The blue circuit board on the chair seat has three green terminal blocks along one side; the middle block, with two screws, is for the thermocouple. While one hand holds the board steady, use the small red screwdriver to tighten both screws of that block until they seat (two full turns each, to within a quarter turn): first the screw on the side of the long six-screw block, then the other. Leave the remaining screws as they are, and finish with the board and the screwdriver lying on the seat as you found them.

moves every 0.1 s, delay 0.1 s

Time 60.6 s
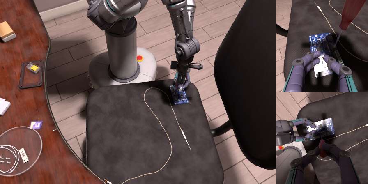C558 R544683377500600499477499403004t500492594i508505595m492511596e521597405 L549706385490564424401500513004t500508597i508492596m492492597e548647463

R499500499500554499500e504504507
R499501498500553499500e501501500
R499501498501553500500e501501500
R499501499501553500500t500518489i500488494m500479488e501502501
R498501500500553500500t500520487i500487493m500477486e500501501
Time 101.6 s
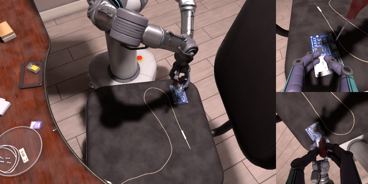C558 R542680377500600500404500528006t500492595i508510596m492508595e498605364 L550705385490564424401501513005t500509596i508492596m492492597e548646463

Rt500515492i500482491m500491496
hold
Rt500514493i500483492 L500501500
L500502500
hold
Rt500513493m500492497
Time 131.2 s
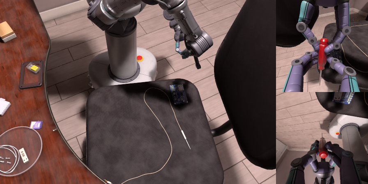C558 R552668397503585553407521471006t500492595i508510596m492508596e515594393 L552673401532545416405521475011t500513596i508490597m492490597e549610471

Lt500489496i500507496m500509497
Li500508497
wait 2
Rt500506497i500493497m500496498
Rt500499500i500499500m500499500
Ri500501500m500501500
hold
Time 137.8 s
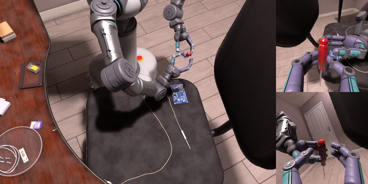C558 R550670396566460563575529440030t500479595i508521597m492521596e490644354 L552673401532545416405521475010t500511596i508490597m492490597e549610470

hold
R500500500
hold
Ri500498500m500499500
Rt500504500i500495500m500496500
hold
Rt500504500i500495500m500496500
Rt500504500i500495500m500496500
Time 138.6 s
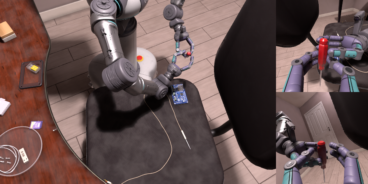C558 R551670396566460563575529440023t500482595i508517597m492518596e490644354 L552673401532545416405521475010t500511596i508490597m492490597e549610470

Rt500504500i500495500m500496500
Rt500504501i500495500m500496501
Rt500504501i500495500m500496501
Rt500504500i500495500m500496500
Rt500504500i500497500m500494500
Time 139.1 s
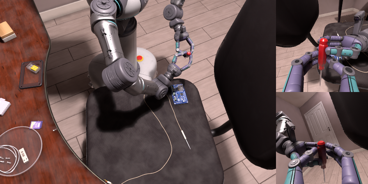C558 R551670396566460563575529440013t500487596i508511597m492512597e490644354 L552673401532545416405521475010t500511596i508490597m492490597e549610470

Rt500500499i500500499m500494500
Rt500503499i500497499m500498499
Rt500509496i500492497m500495497
Rt500514494i500489496m500491496
Rt500515493i500488495m500490495
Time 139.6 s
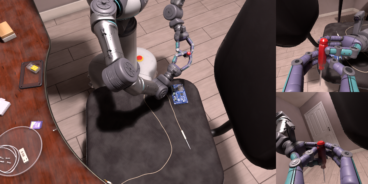C558 R551670396566460563575529440010t500488596i508509597m492510597e490644354 L552673401532545416405521475010t500511596i508490597m492490597e549610470

Li500505498
hold
Rm500490496
hold
Lt500492497i500504499m500507498
Lt500497499i500501500m500502499
Lt500501500i500499500m500499500
hold
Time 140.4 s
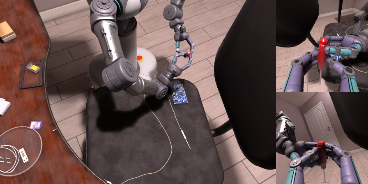C558 R551670396566460563575529440009t500489596i508509597m492510596e490644354 L552673401532545416405521475011t500512596i508489597m492490597e549610470

Lt500501500i500499500m500499500
Lt500501500i500499500
Lt500503500i500497500m500497500
Lt500507500i500493500m500493500
Lt500509500i500490500m500490500
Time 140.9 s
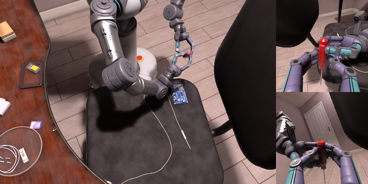C558 R551670396566460563575529440009t500489596i508509597m492510596e490644354 L552673401532545416405521475019t500516596i508486597m492486597e549610470

Li500491500m500491500
hold
hold
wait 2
L500499501
L498497505
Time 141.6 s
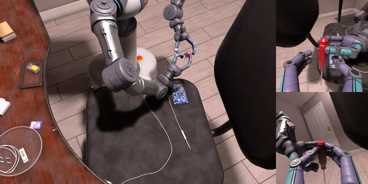C558 R551670396566460563575529440009t500489596i508509597m492510596e490644354 L552673401532545416405521475035t500523596i508477597m492478597e549610471

R500499499500498500500 L496494510
R497499496498492499500 L494492515
R494500492495486497500 L494491519501500500500
R493499489492480496500 L497493520506496498500
R492499487490477497500 L501496521511492495500
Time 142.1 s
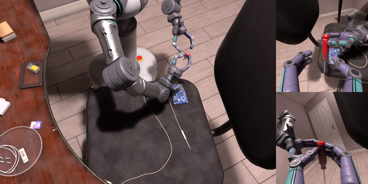C558 R549670394555462574584524451009t500489596i508509597m492510596e492643354 L550669409533546417406521475035t500523596i508477597m492477597e548604475

R490499485487475498500 L504497524515490494500
R489500484485475498500 L505498527518490496500
R490501484483476499500 L505498530520491498500
R490501485481477500500 L505497531520492500500
R489502486479478500500 L506497530519494503500
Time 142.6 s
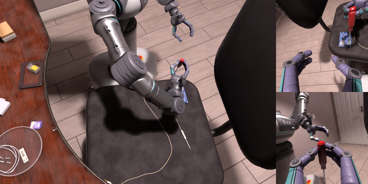C558 R543670386512485598599513490009t500489596i508509597m492510596e500638357 L552668424549566443413537469035t500523596i508477597m492477597e533589473

R489503485478480500500 L506498529517496506500e480483508
R490504485476483500500 L505498527514498507500
R490506486474485500500 L505498524511500507500
R489508487473486500500 L504498521508501508500
R488510487473488499500 L503499518506501508500
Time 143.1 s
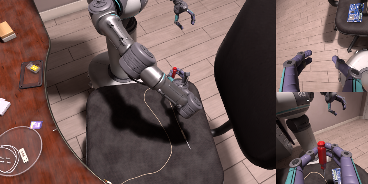C558 R537674378478531593597516517009t500489596i508509597m492510596e504630359 L555667439542584465410535475035t500523596i508477597m492477597e524582477

R488512487472490498500 L503499515505501506500
R488513487471492497500 L503499513504501505500
R489515487471494496500 L502499510502501505500
R489517488471496496500 L501499507501501504500
R489518488472498495500 L501500504
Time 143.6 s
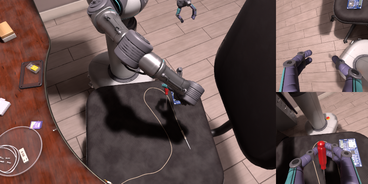C558 R530682370469575559595522522009t500489596i508509597m492510596e500617359 L556667446531590471406525479035t500523596i508477597m492477597e522581479

R489518489473498493500
R490518490476499493500
R491518491479500493500
R492518492481501493500
R493518494484501493500
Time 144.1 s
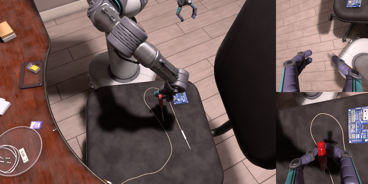C558 R525693363480596518597518514009t500489596i508509597m492510596e498609362 L556667447530591471405525479035t500523596i508477597m492477597e522581479

R495520496488501495500
R497523497492501496500e513508503
R499519498e509511500
R499513500
R500507500
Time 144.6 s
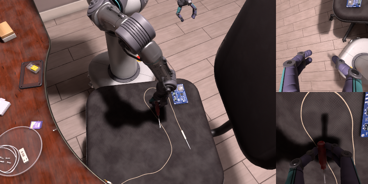C558 R523704361487599503599512511009t500489596i508509597m492510596e503612363 L556667447530591471405525479035t500523596i508477597m492477597e522581479

R500502500
hold
hold
R500505500499500500500
R501510500498500500500
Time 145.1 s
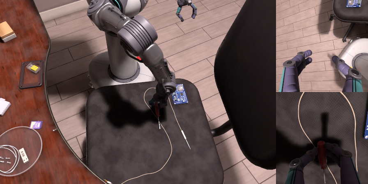C558 R523706361487599502599513511009t500489596i508509597m492510596e505613364 L556667447530591471405525479035t500523596i508477597m492477597e522581479

R501509499
R500506499499501499500
R500503500
hold
hold
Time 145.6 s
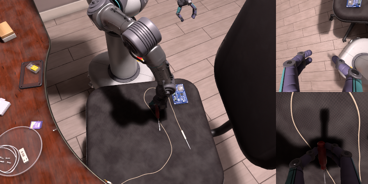C558 R523709361488599500599512510009t500489596i508509597m492510596e507615364 L556667447530591471405525479035t500523596i508477597m492477597e522581479

Rt500507498i500494498m500494498
Rt500500501i500499500m500499500
Rt500499500i500501500m500501500
hold
Rt500500499i500501500m500501500
Rt500499500i500501500m500502500
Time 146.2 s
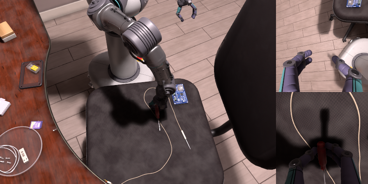C558 R523709361488599500599512510012t500487596i508511597m492511597e507615364 L556667447530591471405525479035t500523596i508477597m492477597e522581479

Rt500495500i500505500m500505500
Rt500493500i500507500m500506500
Rt500495500
Ri500506500m500505500
hold
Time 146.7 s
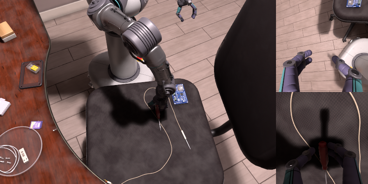C558 R523709361488599500599512509024t500481596i508516597m492516597e507615364 L556667447530591471405525479035t500523596i508477597m492477597e522581479

Ri500504500m500504500
R500500500500500499500
R499500500500500495500
R499499500500500493500
R499499500501500492500i500499500m500499500
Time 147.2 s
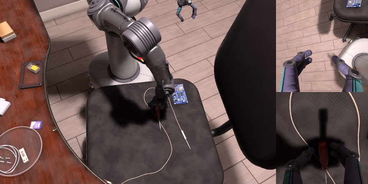C558 R523709361493600501599507509028t500481596i508520597m492520596e506614364 L556667447530591471405525479035t500523596i508477597m492477597e522581479

R499497500501500494500
R500494500
R500490500i500499500
R500486500
R504484506500500499500
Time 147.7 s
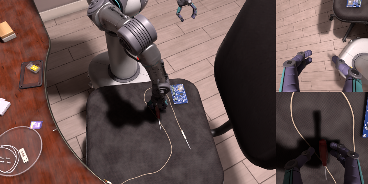C558 R523705361499600502600500510027t500481596i508519597m492519596e502610364 L556667447530591471405525479035t500523596i508477597m492477597e522581479

R513486516499499497500
R519487524499498496500
R522486528499498496500
R522487528500498497500
R520488525500499497500
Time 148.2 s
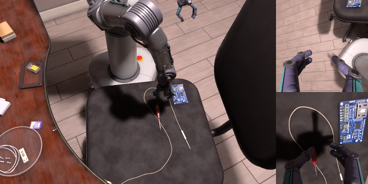C558 R532697372505600500599495512027t500481596i508519597m492519596e509603374 L556667447530591471405525479035t500523596i508477597m492477597e522581479

R516490521500499498500
R514491518500499499500
R512493514500499499500
R509494511500499499500
R505496507
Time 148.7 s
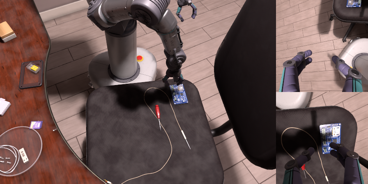C558 R540693382508600500599492514027t500481596i508519597m492519596e513599381 L556667447530591471405525479035t500523596i508477597m492477597e522581479

hold
hold
R500500500
hold
R500506500t500504500i500497500m500497500
R501517500t500505500i500495500m500496500
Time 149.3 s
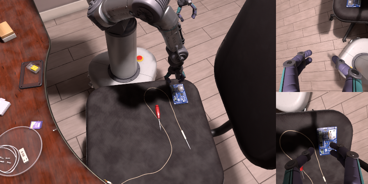C558 R541693383508600500599492514025t500482596i508518597m492519596e514600381 L556667447530591471405525479035t500523596i508477597m492477597e522581479

R501523499500500499500t500505500i500495500m500496500
R501523499i500496500m500496500
R501521499t500505498i500497499
R500518499t500501500i500499500m500499500
R500513500m500499500
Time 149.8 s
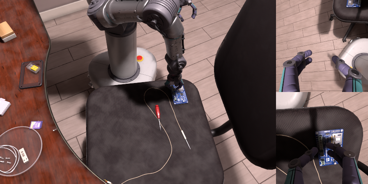C558 R541705383509600501599491514014t500488595i508513596m492514596e521609383 L556667447530591471405525479035t500523596i508477597m492477597e522581479

R500509500
R500505500
R500502500
hold
hold
hold
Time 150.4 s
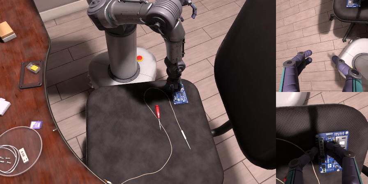C558 R541708383509600500599491514015t500486596i508513596m492513596e523611384 L556667447530591471405525479035t500523596i508477597m492477597e522581479

hold
R500501500
hold
hold
Rt500499500
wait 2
Ri500497500m500497500
Ri500496500m500496500
Rm500496500
Ri500495500m500496500
Rm500496500
Ri500495500m500496500
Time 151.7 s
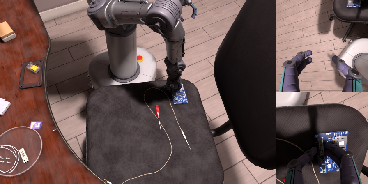C558 R541708383509600501599491514011t500486596i508510597m492508597e523612384 L556667447530591471405525479035t500523596i508477597m492477597e522581479

Ri500495500m500496500
Ri500495500m500495500
Ri500495500m500499500
Ri500494500
Rt500504498i500497498m500496498
Rt500510496i500492496m500492496
Rt500515494i500489494m500488494
hold
